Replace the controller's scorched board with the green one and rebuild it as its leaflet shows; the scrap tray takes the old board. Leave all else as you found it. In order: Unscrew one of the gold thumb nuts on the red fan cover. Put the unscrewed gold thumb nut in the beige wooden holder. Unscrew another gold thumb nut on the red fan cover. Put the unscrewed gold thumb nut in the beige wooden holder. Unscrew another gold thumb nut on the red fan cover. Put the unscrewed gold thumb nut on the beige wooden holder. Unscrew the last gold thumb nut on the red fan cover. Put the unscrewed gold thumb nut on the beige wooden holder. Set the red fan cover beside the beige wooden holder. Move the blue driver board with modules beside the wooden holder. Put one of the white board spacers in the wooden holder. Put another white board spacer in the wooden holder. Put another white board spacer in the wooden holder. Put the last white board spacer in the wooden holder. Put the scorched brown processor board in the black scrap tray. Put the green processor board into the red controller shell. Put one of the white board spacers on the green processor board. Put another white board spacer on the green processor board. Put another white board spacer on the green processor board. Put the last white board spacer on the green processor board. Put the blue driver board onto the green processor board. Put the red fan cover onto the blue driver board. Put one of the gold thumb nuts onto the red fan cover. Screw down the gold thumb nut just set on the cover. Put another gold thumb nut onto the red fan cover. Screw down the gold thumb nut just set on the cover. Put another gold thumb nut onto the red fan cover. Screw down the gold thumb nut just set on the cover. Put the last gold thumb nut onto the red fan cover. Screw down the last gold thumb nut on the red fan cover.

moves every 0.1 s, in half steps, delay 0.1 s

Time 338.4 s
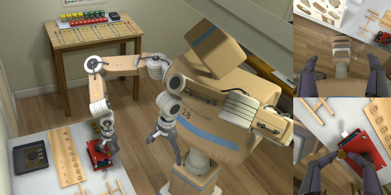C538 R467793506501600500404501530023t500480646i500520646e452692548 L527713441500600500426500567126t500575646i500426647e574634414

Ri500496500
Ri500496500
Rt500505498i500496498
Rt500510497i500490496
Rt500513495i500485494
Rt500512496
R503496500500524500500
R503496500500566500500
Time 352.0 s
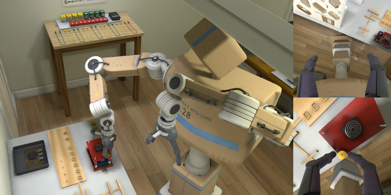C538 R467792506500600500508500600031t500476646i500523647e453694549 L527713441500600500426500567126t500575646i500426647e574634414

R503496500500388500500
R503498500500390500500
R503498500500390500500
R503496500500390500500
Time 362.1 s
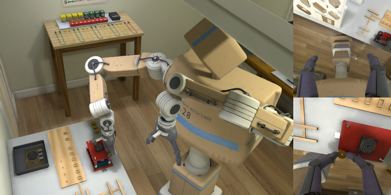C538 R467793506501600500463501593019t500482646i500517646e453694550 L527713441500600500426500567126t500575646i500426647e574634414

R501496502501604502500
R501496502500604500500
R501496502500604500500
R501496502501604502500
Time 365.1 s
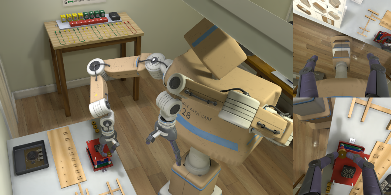C538 R467793506500600500420501440020t500482646i500518646e455699551 L527713441500600500426500567126t500575646i500426647e574634414

Rt500499500i500501500
Rt500498500i500502500
Rt500496500i500504500
Rt500494500i500506500
hold
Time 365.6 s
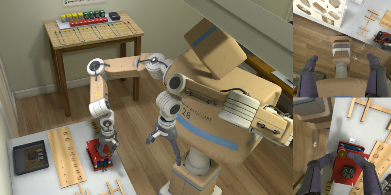C538 R467793506500600500420501440028t500477646i500522646e455699551 L527713441500600500426500567126t500575646i500426647e574634414

Ri500502500
hold
R503484500
R503464500
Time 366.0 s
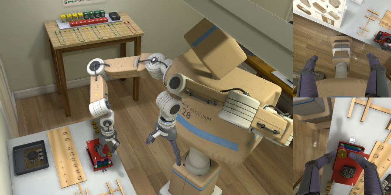C538 R467792506500600500420501440034t500474646i500525646e455698552 L527713441500600500426500567126t500575646i500426647e574634414

R499458508498490501500t500501500
R496466520498476501500
R487478540500454500500
R478490562500428500500
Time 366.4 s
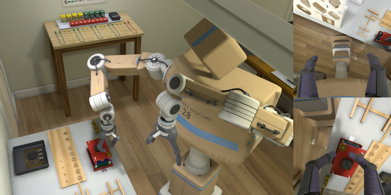C538 R465785511500600500433500426033t500475646i500525646e455693558 L527713441500600500426500567126t500575646i500426647e574634414

R471496576500412500500
R469498580501408502500
R469498580501404502500
R471496579500404500500
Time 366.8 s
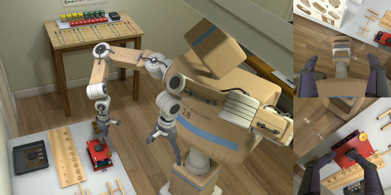C538 R458785528500600500495500400032t500475646i500524646e461686573 L527713442500600500426500567126t500575646i500426647e574634414

R469498580500404500500
R468500579500404500500
R470510577500404500500
R473524572500404500500
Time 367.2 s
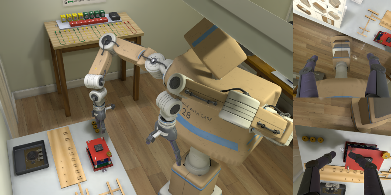C538 R451786546501600500562499422032t500475646i500524646e467679582 L527713441500600500426500567126t500575646i500426647e574634414

R474534571498404501500
R476538569500404503500
R476540569500402503500
R476540566500404500500
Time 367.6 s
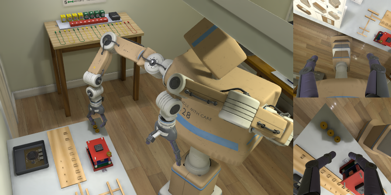C538 R445795561501600500599499483032t500475646i500524646e468679582 L527713441500600500426500567126t500575646i500426647e574634414

R476538564501410502500
R479534555500422503500
R488522537500446503500
R496506517500476503500
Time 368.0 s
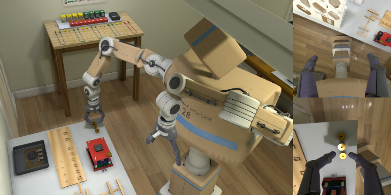C538 R440803573501600500592499539032t500475646i500524646e466684580 L527713441500600500426500567126t500575646i500426647e574634414

hold
hold
R503500497500500500500t500499500i500501500
R503514497
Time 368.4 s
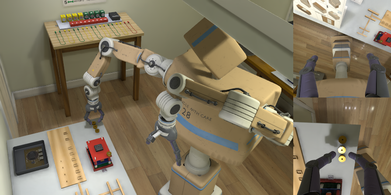C538 R440804573500600500591500541033t500475646i500525646e466684580 L527713441500600500426500567126t500575646i500426647e574634414

R503526497
R503526497
R503520497
R503518497
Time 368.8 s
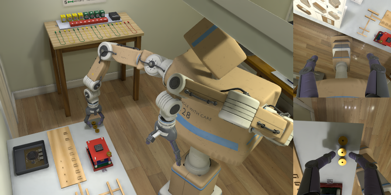C538 R440810573501600500591500541034t500474646i500525646e465689578 L527713441500600500426500567126t500575646i500426647e574634414

R504516499
R503508500
R503500500
hold
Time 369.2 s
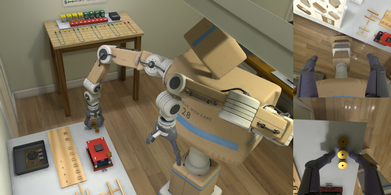C538 R440812572500600500591500541034t500474646i500525646e465691576 L527713441500600500426500567126t500575646i500426647e574634414

hold
Rt500506500i500495500
hold
Rt500506500
Rt500506500i500495500
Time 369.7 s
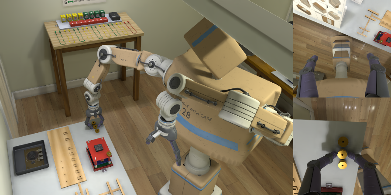C538 R440812573500600500591500541024t500480646i500521646e465691576 L527713441500600500426500567126t500575646i500426647e574634414

Rt500506500i500495500
Rt500502499i500499500
Rt500505498i500493498
Rt500509496i500487495
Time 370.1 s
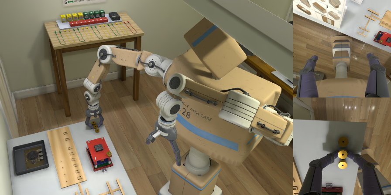C538 R440812573500600500591500541021t500482646i500520647e465691576 L527713441500600500426500567126t500575646i500426647e574634414

R503494500t500511495i500483493
R502482499501500502500
R503468495501496502500t500511496i500483494
R504462478500476500500
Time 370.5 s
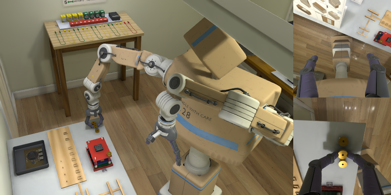C538 R440809572500600500591500542019t500483646i500519646e465688578 L527713441500600500426500567126t500575646i500426647e574634414

R503460460500454500500
R501454443500434500500
R499446426500418500500
R499444423500412500500
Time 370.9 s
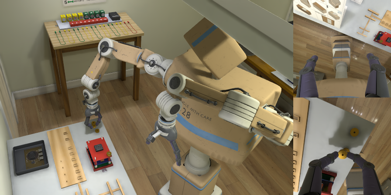C538 R439800560499600500562500579019t500483646i500519646e465683579 L527713441500600500426500567126t500575646i500426647e574634414

R501444422500410500500
R501446422500410500500
R502450421500412497500
R502462418500412497500
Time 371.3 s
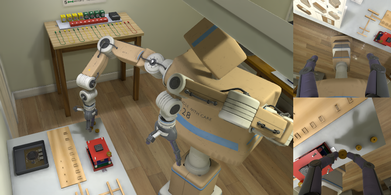C538 R439788543499600500498500600019t500483646i500519646e464683577 L527713441500600500426500567126t500575646i500426647e574634414

R501476416500414500500
R499490426500428500500
R501498446500448500500
R502500469500472500500
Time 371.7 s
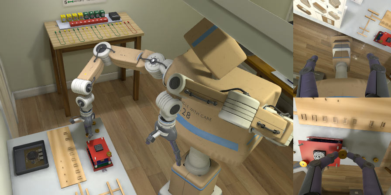C538 R438786527500600499447500585019t500483646i500519646e459688569 L527713441500600500426500567126t500575646i500426647e574634414

R505498490500492500500
hold
hold
hold
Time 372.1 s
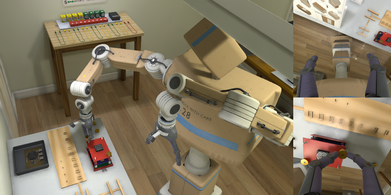C538 R438786526500600499443500582019t500483646i500519646e459689568 L527713441500600500426500567126t500575646i500426647e574634414

R503502500
R506506500502500499500
R507506502
R506508500
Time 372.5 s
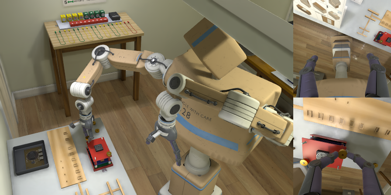C538 R439788526501600500443500582019t500483646i500519646e459690567 L527713441500600500426500567126t500575646i500426647e574634414

R504508502
R504506502
R503506500
R502508499
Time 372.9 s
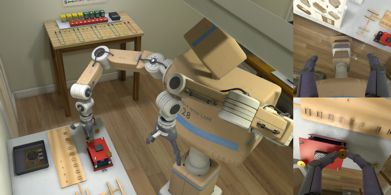C538 R439790526501600500444500583019t500483646i500519646e458691566 L527713441500600500426500567126t500575646i500426647e574634414

R503508500
R503508500
R503508500
R503506500
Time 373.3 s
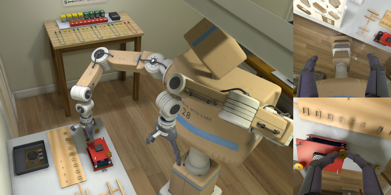C538 R439793526501600500444500583019t500483646i500519646e458692566 L527713441500600500426500567126t500575646i500426647e574634414

R503496500
hold
hold
hold
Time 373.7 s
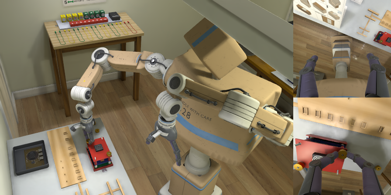C538 R439793526501600500444500583019t500483646i500519646e458692566 L527713441500600500426500567126t500575646i500426647e574634414

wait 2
R503496500500506500500
R503496500498542501500
R503498500500582503500
R503496500501600502500
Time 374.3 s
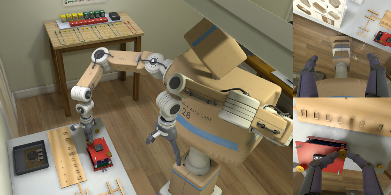C538 R439793526500600500463500593019t500483646i500519646e459692566 L527713441500600500426500567126t500575646i500426647e574634414

R503496500500602500500
R503498500500602500500
R504496502500604500500
R504496502500604500500
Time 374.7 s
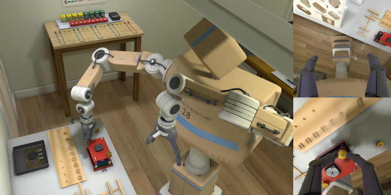C538 R439793526500600500539500592019t500483646i500518646e459693566 L527713441500600500426500567126t500575646i500426647e574634414

R504498502500600500500
R504496502500602500500
R504496502500602500500
R504498502500602500500
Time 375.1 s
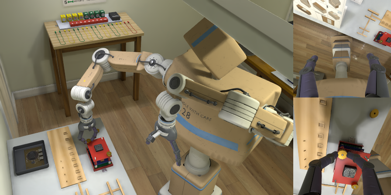C538 R439793526500600499592500539019t500483646i500518646e459694567 L527713441500600500426500567126t500575646i500426647e574634414

R506498500502604499500
R506496500502602499500
R506496500500602500500
R506496500500604500500
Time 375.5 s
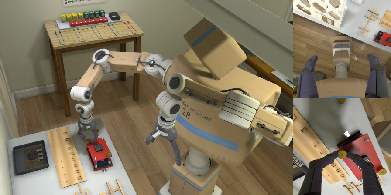C538 R439793526500600500593500462019t500482646i500518646e460695567 L527713441500600500426500567126t500575646i500426647e574634414

R506496500500602500500
R506498500500600500500e499498498
R507496499500600500500
R507496499500600500500
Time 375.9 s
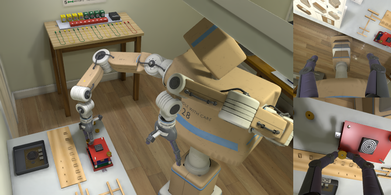C538 R439793526500600500540500408019t500482646i500518646e460695567 L527713441500600500426500567126t500575646i500426647e574634414

R507498499500604500500
R506496498500602500500
R506496498499602498500
R506496498497604500500
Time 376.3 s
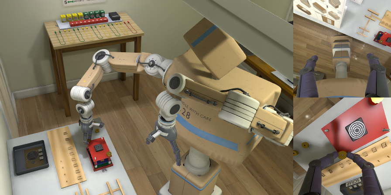C538 R439793526500600501465501406019t500483646i500518646e460696567 L527713441500600500426500567126t500575646i500426647e574634414

R504496499498604501500
R504496499500600500500
R506496498500604500500
R504496499500602500500
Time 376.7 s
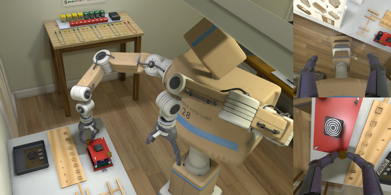C538 R439793526500600500409500459019t500483646i500518646e460697567 L527713441500600500426500567126t500575646i500426647e574634414

R504496499500596500500
R503496497498558501500
R503496497498520501500
hold
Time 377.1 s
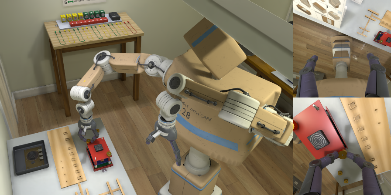C538 R439793526500600500401500513019t500483646i500519646e461697568 L527713441500600500426500567126t500575646i500426647e574634414

R503496500500500500500
Rt500509497i500488496
R503496497500496500500t500503499i500496499
R503496497500486500500t500499500i500501500
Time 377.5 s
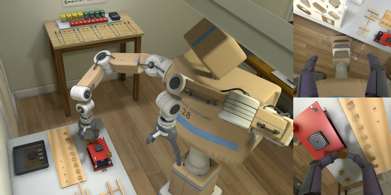C538 R439793526500600500401500512020t500483646i500519646e461697567 L527713441500600500426500567126t500575646i500426647e574634414

R503496500500452500500t500497500i500503500
R503496500500416500500t500495500i500505500
R503496500500400500500t500494500i500504500
R503496500500396500500
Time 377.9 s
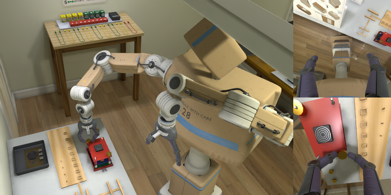C538 R439793526500600500409500459029t500478646i500524647e460697567 L527713441500600500426500567126t500575646i500426647e574634414

R503496500500400500500i500500499
R501496502500396500500t500500499i500499500
R501496502500398500500
R503496500498396501500
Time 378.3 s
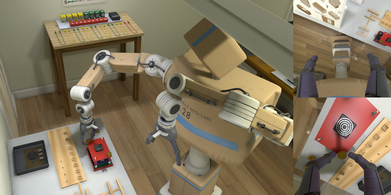C538 R439793526500600500463500407031t500476646i500524647e460696567 L527713441500600500426500567126t500575646i500426647e574634414

R504496499500398500500e496492495
R503496500500400500500
R503496500500398500500
R504498502500398500500
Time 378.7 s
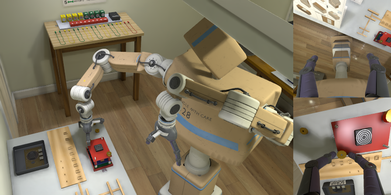C538 R439793526500600500538500408031t500476646i500524647e460695567 L527713441500600500426500567126t500575646i500426647e574634414

R503496500500396500500
R503496500500400500500
R503496500500398500500
R503496500500398500500
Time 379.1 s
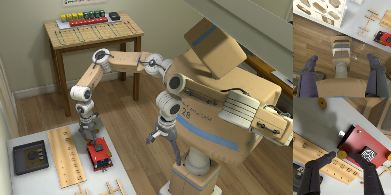C538 R439793526500600500592500461031t500476646i500523647e459694567 L527713441500600500426500567126t500575646i500426647e574634414

R503496500498396501500
R503496500498398501500
R503496500500400500500
R503496500501400502500
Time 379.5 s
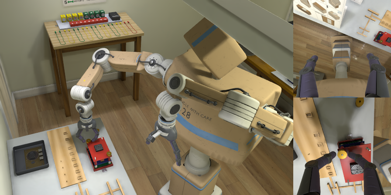C538 R439792526501600500593500537031t500476646i500523647e459694567 L527713441500600500426500567126t500575646i500426647e574634414

R503496500500398500500
R503496500500398500500
R503496500498398501500
R503496500498398501500
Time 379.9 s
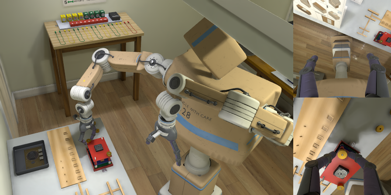C538 R439792526500600500539500592031t500476646i500523647e459693566 L527713441500600500426500567126t500575646i500426647e574634414

R503496500500398500500
R501496502500398500500
R501496502500400500500
R503496500500406500500
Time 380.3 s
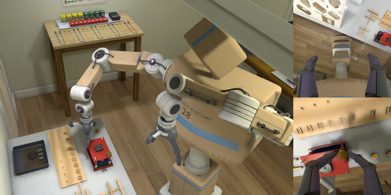C538 R438792526500600500464500593031t500476646i500523647e459693566 L527713441500600500426500567126t500575646i500426647e574634414

R503496500500442500500
R504496502500480500500
hold
hold
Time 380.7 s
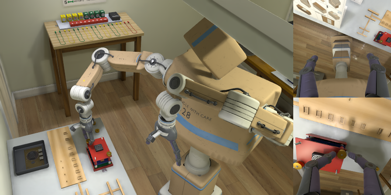C538 R438792526501600500441500581031t500476646i500523647e459693566 L527713441500600500426500567126t500575646i500426647e574634414

Rt500504501i500495500
hold
Rt500504500i500495500
Rt500506500i500495500
Rt500501500i500495500
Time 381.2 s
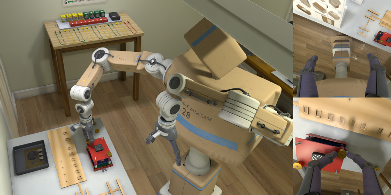C538 R438792526501600500441500581022t500480646i500519647e459693566 L527713441500600500426500567126t500575646i500426647e574634414

Rt500501499i500498499
Rt500505498i500492497
Rt500510496i500487494
R503498500500506500500t500512496i500484494
R503496500500546500500
R503496500500588503500
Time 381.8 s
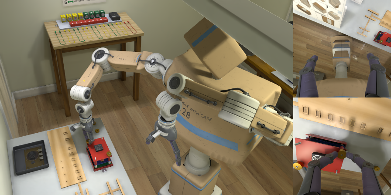C538 R438792526501600500447500585019t500481646i500517646e459693566 L527713441500600500426500567126t500575646i500426647e574634414

R503496500501606502500t500511496e497498497
R503496500500610500500
R502496499500610500500
R502496499500610500500
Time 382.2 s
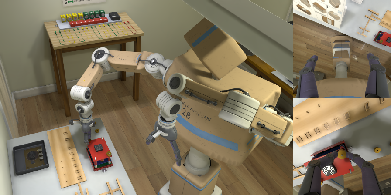C538 R439792526500600500523500597019t500481646i500517646e459693566 L527713441500600500426500567126t500575646i500426647e574634414

R503496500501610502500
R503496500501610502500
R502496499500610500500
R502496499500610500500
